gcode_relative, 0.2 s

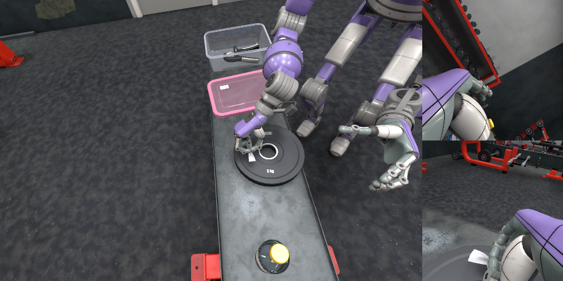R 579 -120 493, 27 32 -91, 76 -65 0, 0, tips 18 38 106, 20 50 108, 6 44 65, -10 42 57. L 547 112 705, 80 -57 17, -57 -82 -3, 96, tips 15 12 123, 21 -106 124, 4 -106 125, -13 -107 122. Camera 851 59 1081, -33 -44 -84, -67 74 -12

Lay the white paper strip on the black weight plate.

T1 G91 G1 X-0.2 Y-0.4 Z-8.0 A0.0 B0.0 C0.0 S0.1
